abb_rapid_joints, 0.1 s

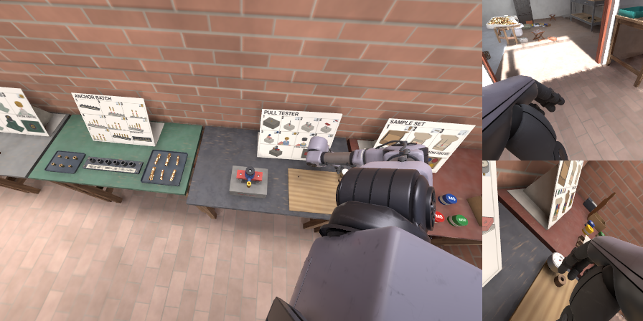R joints -45 50 86 37 -84 153, -4 -639 891, -15 6 -99, -87 -48 11, 70, tips 15 5 124, 24 89 126, 5 89 125, -15 89 122, -36 85 110. L joints -39 9 134 145 87 -52, 231 327 981, 50 12 -86, 35 -94 7, 96, tips 15 12 123, 26 -105 124, 5 -106 125, -16 -106 122, -40 -102 103. Torso joints 655. Base. Head -59 63. Camera 192 -54 1748, 23 -39 -89, -86 -51 0
T_ROB_R: MoveAbsJ [-45.0,50.4,86.4,36.5,-84.0,153.3], vmax, fine, tool0;
T_ROB_R: g_MoveTo 69.7;
T_ROB_R: Set_thumb [14.9,4.6,124.4];
T_ROB_R: Set_index [24.3,89.2,125.6];
T_ROB_R: Set_middle [5.0,89.4,125.3];
T_ROB_R: Set_ring [-14.6,89.4,122.1];
T_ROB_R: Set_little [-36.1,85.5,110.1];
T_ROB_L: MoveAbsJ [-38.8,9.1,134.1,144.6,86.8,-52.4], vmax, fine, tool0;
T_ROB_L: g_MoveTo 96.0;
T_ROB_L: Set_thumb [15.0,12.0,123.1];
T_ROB_L: Set_index [25.9,-105.4,124.4];
T_ROB_L: Set_middle [5.0,-106.2,125.3];
T_ROB_L: Set_ring [-16.1,-106.4,121.7];
T_ROB_L: Set_little [-39.7,-102.0,103.2];
Set_torso [655.2];
Set_base [0.0,0.0,0.0];
Set_head [-59.1,63.2];

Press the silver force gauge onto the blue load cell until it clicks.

T_ROB_R: MoveAbsJ [-49.7,53.8,78.1,51.8,-73.9,158.4], vmax, fine, tool0;
T_ROB_R: g_MoveTo 70.1;
T_ROB_R: Set_thumb [14.9,4.4,124.4];
T_ROB_R: Set_index [24.7,89.6,125.6];
T_ROB_R: Set_middle [5.0,89.6,125.0];
T_ROB_R: Set_ring [-14.9,89.5,122.1];
T_ROB_R: Set_little [-36.5,89.1,108.5];
T_ROB_L: MoveAbsJ [-38.8,9.1,134.1,144.5,86.8,-52.4], vmax, fine, tool0;
Set_base [0.0,-0.1,0.0];
Set_head [-59.0,63.2];
